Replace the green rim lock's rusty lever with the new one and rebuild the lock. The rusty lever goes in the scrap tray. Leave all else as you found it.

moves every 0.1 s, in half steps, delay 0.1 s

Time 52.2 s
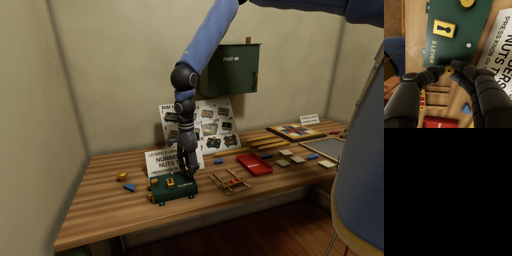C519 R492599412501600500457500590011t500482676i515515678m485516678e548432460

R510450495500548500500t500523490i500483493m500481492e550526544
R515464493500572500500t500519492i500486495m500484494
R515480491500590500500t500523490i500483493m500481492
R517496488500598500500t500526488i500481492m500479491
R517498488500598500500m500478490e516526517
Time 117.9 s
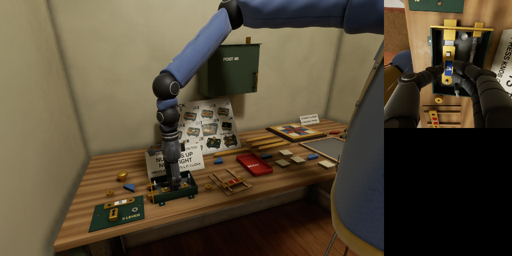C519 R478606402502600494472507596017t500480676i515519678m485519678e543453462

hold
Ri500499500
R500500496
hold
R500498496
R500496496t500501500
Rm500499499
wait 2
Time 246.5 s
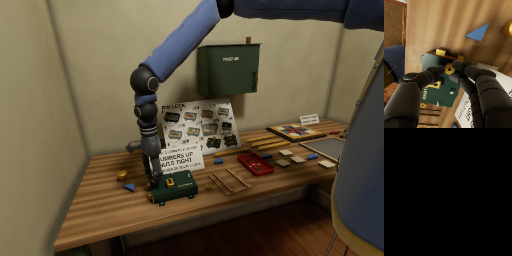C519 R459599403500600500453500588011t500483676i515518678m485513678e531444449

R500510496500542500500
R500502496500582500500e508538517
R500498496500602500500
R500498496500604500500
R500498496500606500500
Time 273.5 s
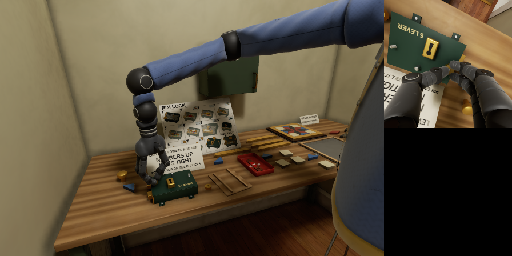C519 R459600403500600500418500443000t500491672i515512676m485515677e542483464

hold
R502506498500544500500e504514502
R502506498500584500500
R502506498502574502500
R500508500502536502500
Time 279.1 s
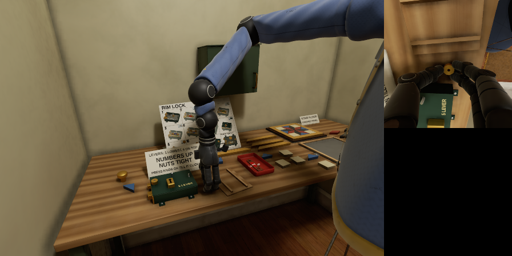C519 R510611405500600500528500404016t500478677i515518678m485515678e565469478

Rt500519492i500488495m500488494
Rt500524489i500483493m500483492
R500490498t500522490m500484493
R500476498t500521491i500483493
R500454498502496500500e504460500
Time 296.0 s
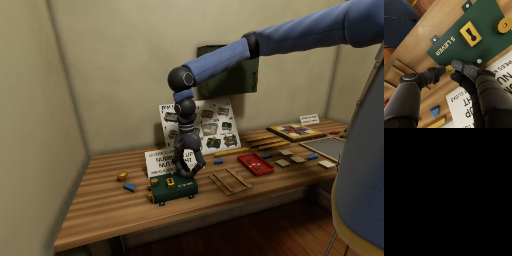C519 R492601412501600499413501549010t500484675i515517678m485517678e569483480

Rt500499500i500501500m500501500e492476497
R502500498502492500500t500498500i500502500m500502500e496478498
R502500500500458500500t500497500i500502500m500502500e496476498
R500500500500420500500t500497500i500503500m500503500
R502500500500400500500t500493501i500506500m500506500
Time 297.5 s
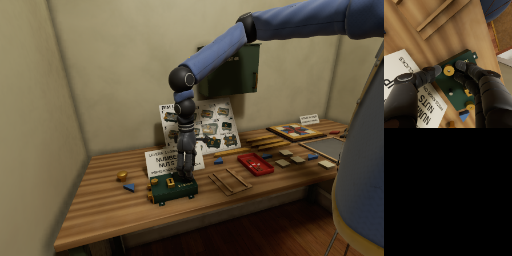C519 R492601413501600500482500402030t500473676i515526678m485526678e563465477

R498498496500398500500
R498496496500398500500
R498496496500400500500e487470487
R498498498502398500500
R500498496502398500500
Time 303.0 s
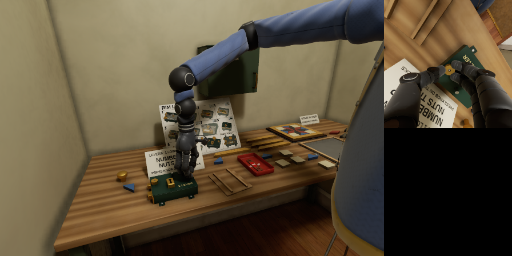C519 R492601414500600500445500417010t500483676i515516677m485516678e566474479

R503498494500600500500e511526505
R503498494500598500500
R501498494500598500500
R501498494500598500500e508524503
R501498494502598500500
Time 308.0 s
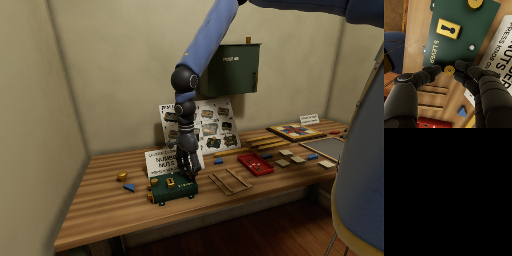C519 R492601412500600500448500585030t500473676i515525678m485525678e547433459

Rt500501500i500499500m500499500
Rt500504500i500495500m500496500e509520515
Re514526521
Rt500504500i500495500m500496500e514526521
Rt500504500i500495500m500496500
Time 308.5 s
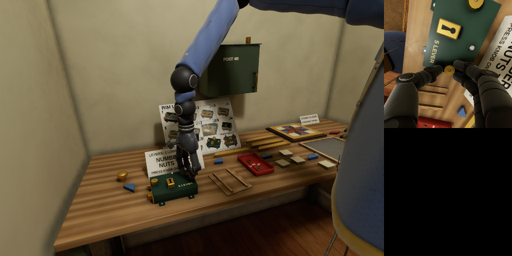C519 R492601412501600500448500586023t500477676i515521678m485522678e548435461

R500498498500506500500t500504500i500495500m500496500
R500498496502540500500t500504500i500501500m500496500
R500498496502578500500t500499500m500495500
R500498498500598502500t500502499i500497499m500498499
R498498498500602502500t500517492i500484494m500487494e520536524
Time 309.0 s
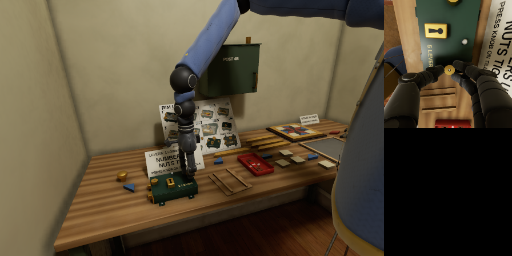C519 R492601412501600500483500599017t500480676i515520678m485518678e550439464

R498498498500602502500t500532483i500472488m500476488
R498498496500602500500t500539477i500468484m500471485
R498496498500600500500t500537478i500470485m500472486e516534519
R500498500500602500500
R500498500502602500500
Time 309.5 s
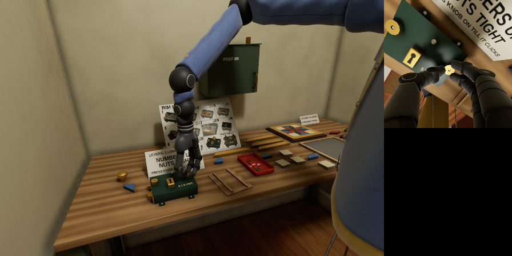C519 R491601412500600499568500573010t500483675i515516677m485515676e555448469

R500498500502602500500e513530515
R502498500502602500500
R502498502500600500500
R504502502500602500500t500532481e515536515
R502504500502602500500
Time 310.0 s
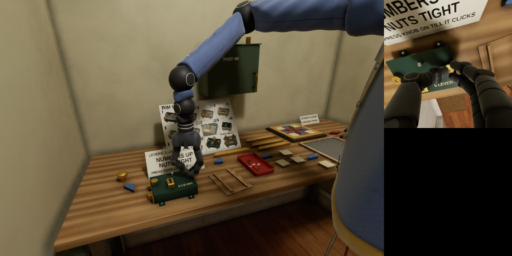C519 R491601413500600499599500490000t500490671i515513676m485512676e559456474

R502504500502602500500
R502504500500600500500e513536511
R504504502500600500500
R504504500500602500500
R504504500500600500500e513534509
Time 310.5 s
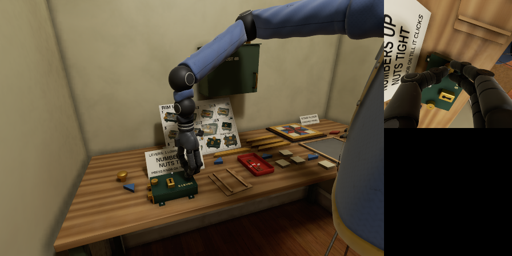C519 R491601413500600500552500415000t500490671i515513676m485512676e562464477

R506504499500594500500
R506504499500590500500e504512502
R506504499500594500500e502508502
R506504497500600500500
R506504497500602500500
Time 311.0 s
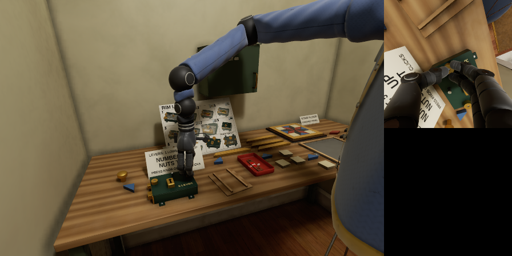C519 R491601413500600500468500405000t500490671i515513676m485513676e564468478

R506504497500602500500
R506504497500584500500
R506504497500546500500
R504506498500516498500e498498500
hold
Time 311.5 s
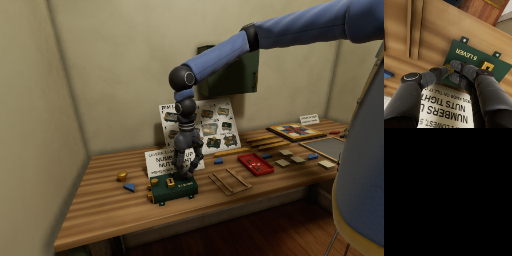C519 R492601413500600500418500443000t500491671i515513676m485514676e567475479

hold
hold
R504506498500544500500
R506506495500584500500
R504506496502574500500e506522503
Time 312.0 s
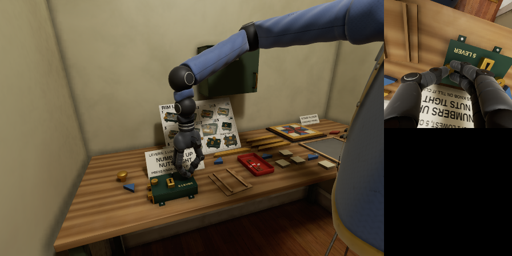C519 R492600413500600500409500460000t500491671i515513677m485515677e567474479

R502506498502536500500t500526485
R500506500500512500500
hold
hold
R502508500500530500500
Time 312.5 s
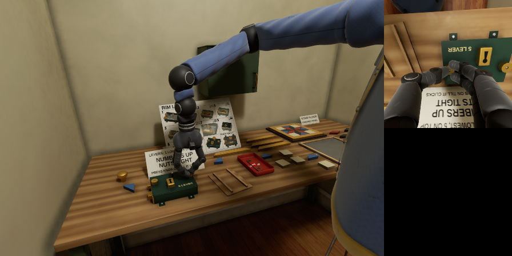C519 R492600412500600500402500483000t500491671i515511676m485517677e567476479

R502508500502570500500
R502508500502578500500e504524502
R502508502502546500500
hold
hold
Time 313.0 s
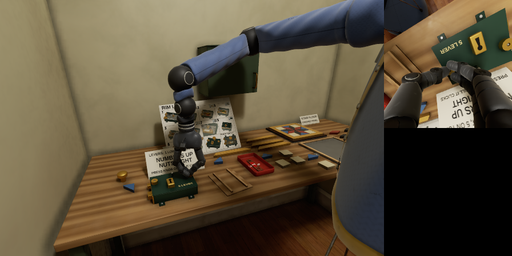C519 R492600412501600500403500524000t500492671i515506674m485517677e567479479

Ri500481489e504500502
Rt500517490i500489493m500478490e498488500
Rt500497500i500506500m500494497e496480500
Rt500482505i500519503m500508500e498480500
R502506504500502500500t500478506i500522504m500510501
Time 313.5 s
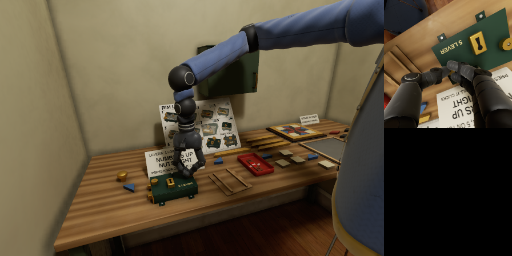C519 R492600412501600500403501524000t500492670i515506674m485518676e566476479

R502506504t500474508i500526506m500511502
Rt500487504i500527507m500509502
Rt500498500i500529507m500503500
Rt500503499i500511502m500499500
Ri500496499
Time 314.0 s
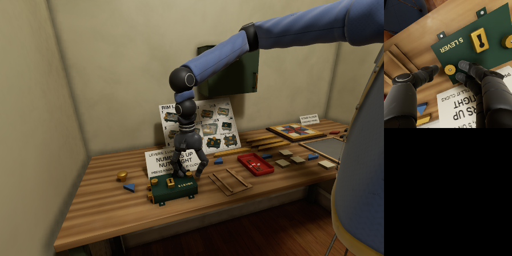C519 R493602413501600500403501525041t500469677i515535679m485530678e566475479

R500490496t500491500i500504499m500508500
R500476496t500488500i500507499m500512500
R498456496i500507500
R492436497500498500500e502448500
R469430495500494500500i500501500e478414482
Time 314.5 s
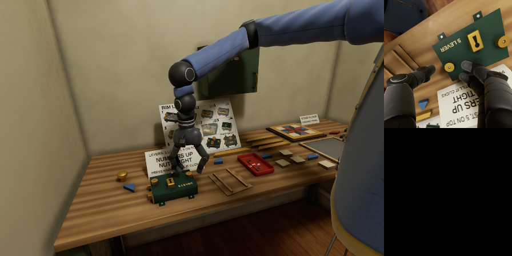C519 R492596413500600500403500525058t500459677i515540678m485539678e567472479

R435434492500486500500e453418466
R405460489500480498500
R387488490500478500500
R385514494500476500500
R384518505500476500500e423514449
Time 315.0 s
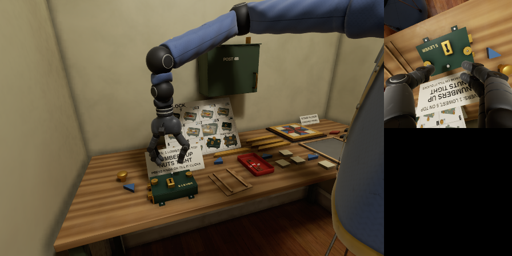C519 R471586411501600500400501510060t500458677i515541678m485540678e554458470

R385518513502476502500e425510445
R385518520502476502500e429512444
R388518526502476502500e433518444
R388518532500476502500e432520440
R395520534500476502500e436526440
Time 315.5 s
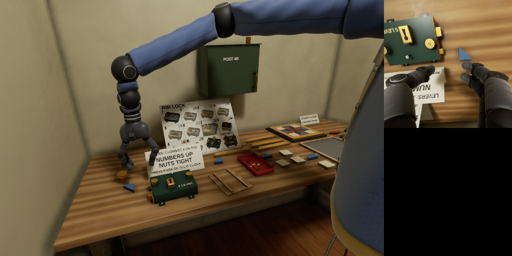C519 R441591416502600500401502488060t500458677i515541678m485540678e534461455

R405516537502478504500e443534443
R424512531502482504500e456534454
R446508523502488502500
R469504513502494502500
R486500503
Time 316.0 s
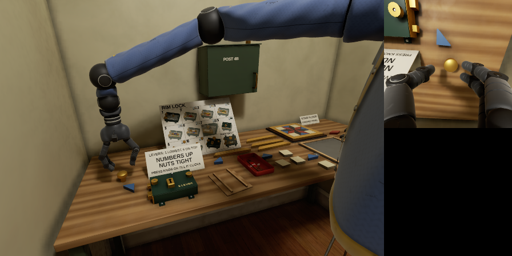C519 R420595424501600499404501472060t500458677i515541678m485540678e520467442

hold
hold
hold
hold
R502512496t500503500i500498500m500498500
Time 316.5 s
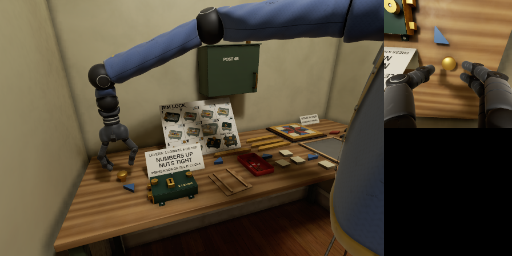C519 R419595424501600500404500472060t500458677i515541678m485540678e519467441

R504526496t500509498i500493499m500493499
R504536496t500505499i500496499m500496499
R500534498t500498500i500501500m500501500
R500530496i500502501m500503501
R500524496
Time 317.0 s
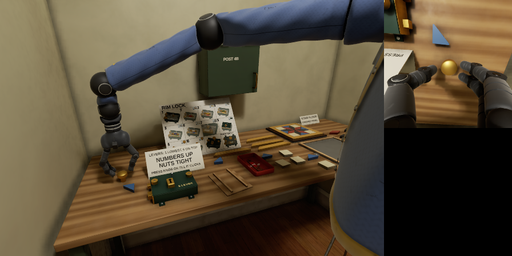C519 R419603424501600500404501472053t500462676i515537678m485537678e518472440

R502512498
R502502498
hold
hold
Rt500504501i500495500m500495500
Ri500494500
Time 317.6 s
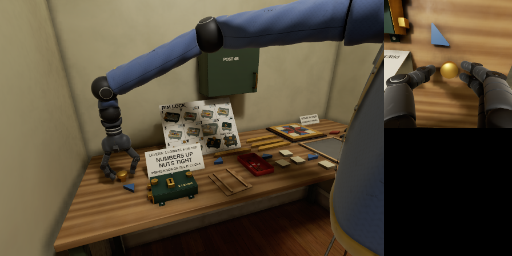C519 R419605424500600500404500472056t500460676i515538678m485539678e518475440

Rt500505500i500494500m500494500
Rt500506500i500494500m500494500
Rt500506500i500494500m500494500
Rt500506500i500494500m500494500
Rt500506500i500494500m500494500
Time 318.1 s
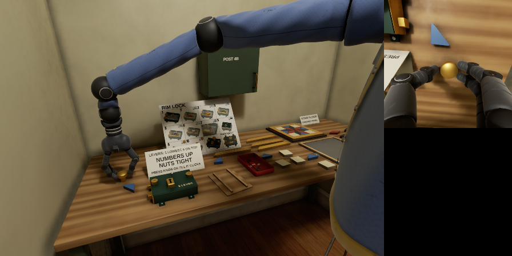C519 R419605424500600500404500472040t500468677i515530678m485531678e518475440

Rt500502499i500498499m500499499
Rt500517494i500488496m500488496
Rt500532486i500476491m500476491
R500496498t500542478i500467486m500467486
R500484498t500540479
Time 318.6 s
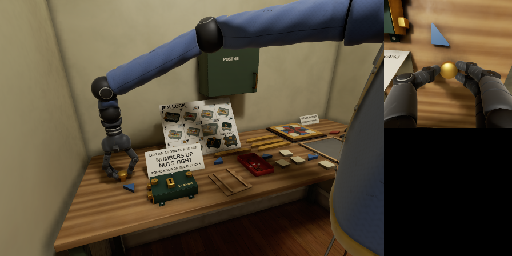C519 R419606424500600500404500472032t500472676i515526678m485528678e518475440

R500468496e496480496
R500444496m500467487
R504426498
R518412494
R532404495
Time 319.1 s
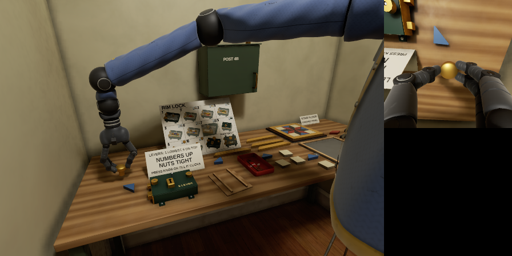C519 R419596424500600500404500472031t500473676i515526678m485527677e519467441

R559420489e544446540
R585442484e557452551
R601468481e566470558
R607484480e566486558
R609498480e565496556
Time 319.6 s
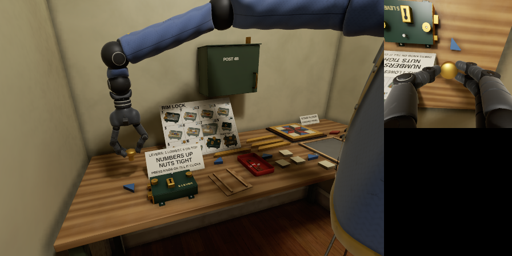C519 R436578421499600501404500472031t500473676i515526678m485527677e533453454

R609500480e565496552
R609502480e565502550
R607504480e560506545
R593524484e550518538
R575546487e535528527
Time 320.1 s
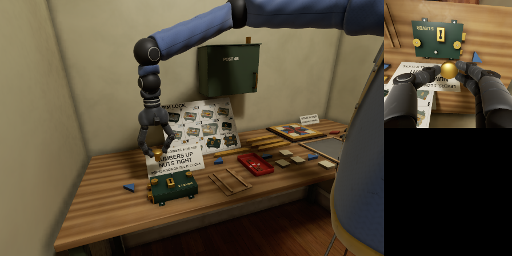C519 R464578417500600500404500472031t500473676i515526678m485527677e551451468

R543552490
R517546492
R504524496
R502508498500498500500
R502496498
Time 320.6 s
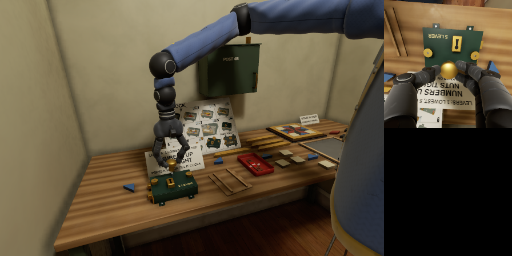C519 R475590415501600500404501472031t500473676i515526678m485527677e555458471

hold
hold
hold
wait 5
R498498496
hold
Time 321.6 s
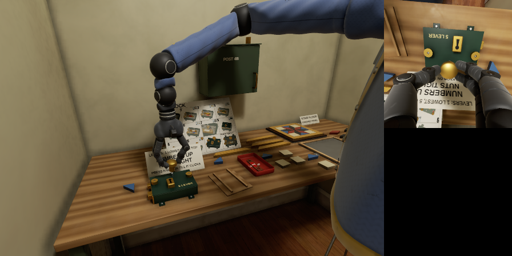C519 R475590415500600500404500471031t500473676i515526678m485527677e555458472

R498498496
R500500496
R500506496
R500510498
R500512498
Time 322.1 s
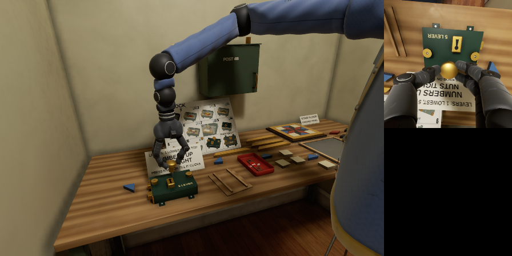C519 R475591415500600500404500471031t500473676i515526678m485527677e555459471

R500512498
hold
hold
hold
R500504496
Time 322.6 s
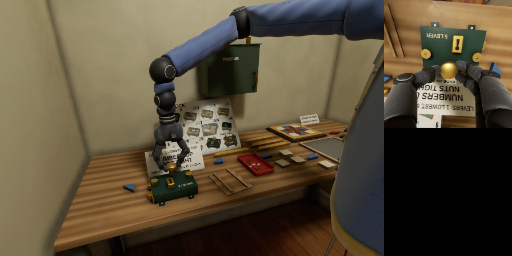C519 R475593415501600500404501471031t500473676i515526678m485527677e554461471

R500514496
R500520498
R500518498
R500522498e496512498
R500528498
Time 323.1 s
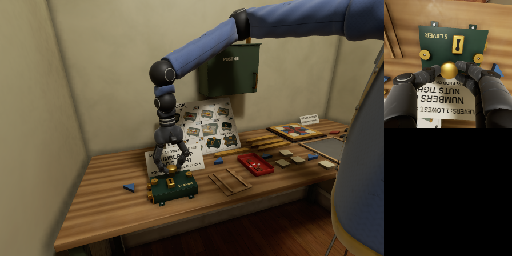C519 R475596415501600500404501471031t500473675i515526678m485527677e554463471

R500528498
hold
hold
R500516500
R500508500
R500498498
